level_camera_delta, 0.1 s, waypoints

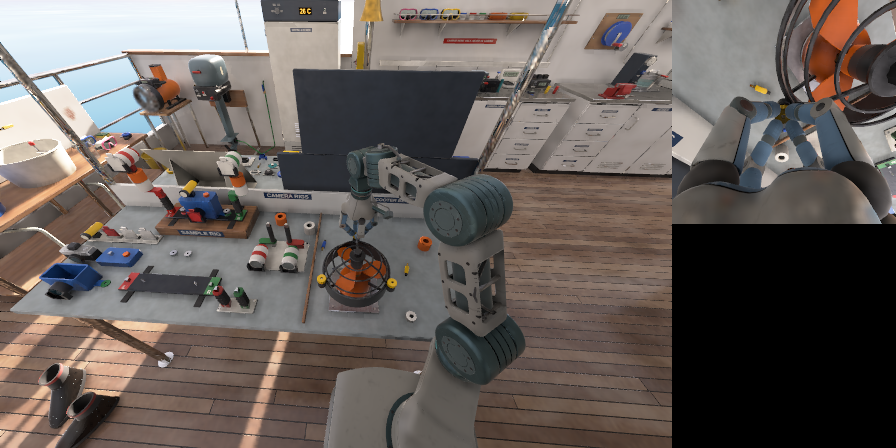R 72 556 521, 0 100 1, -100 0 -9, 17, tips 0 -20 159, 16 0 157, 0 16 157, -15 0 157. Base. Head 9 45. Camera 737, 0 71 71, 100 0 0

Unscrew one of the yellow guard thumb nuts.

R501504500500437499497t500503499i500500501m500500501r499500501 B500500500 E498500
